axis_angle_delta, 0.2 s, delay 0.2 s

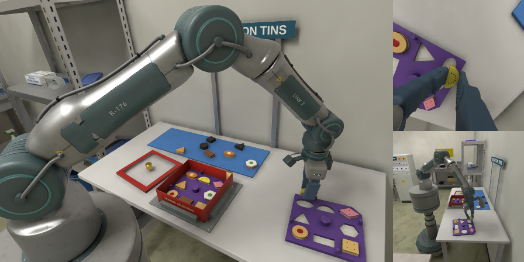R 466 -505 55, 14 3 -99, 98 11 14, 23. Base. Camera -177 -444 611, 80 37 -48, 36 -93 -11

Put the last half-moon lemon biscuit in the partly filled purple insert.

position: -1.6 -5.3 -0.6; rotation: -0.04 0.01 -1.00 11.3; gripper: 1.9
base: 0.0 0.0 0.0
